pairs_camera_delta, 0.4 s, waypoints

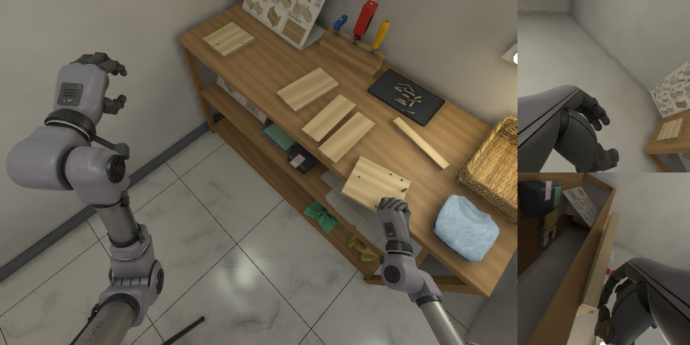R 443 93 702, 72 -56 41, -65 -75 12, 0, tips 15 37 108, 21 54 109, 5 44 65, -12 42 57, -28 39 52. L -293 -183 475, -4 -40 92, -9 92 39, 37, tips 15 -21 124, 23 -73 125, 5 -73 125, -13 -73 121, -33 -73 110. Base. Head 0 66. Camera 1498, 0 -41 -91

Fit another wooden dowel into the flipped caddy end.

R: position x=-1 y=+3 z=+3 grip=+1 thumb thumb_x=+1 thumb_y=+4 thumb_z=-2 index index_x=+0 index_y=-4 index_z=-2 middle middle_x=+0 middle_y=+0 middle_z=+0 ring ring_x=+0 ring_y=+0 ring_z=+0 little little_x=+0 little_y=-1 little_z=+1 | L: grip=-1 thumb thumb_x=+0 thumb_y=+0 thumb_z=+0 index index_x=+0 index_y=+0 index_z=+0 middle middle_x=+0 middle_y=+0 middle_z=+0 ring ring_x=+0 ring_y=+0 ring_z=+1 little little_x=+0 little_y=+0 little_z=+0
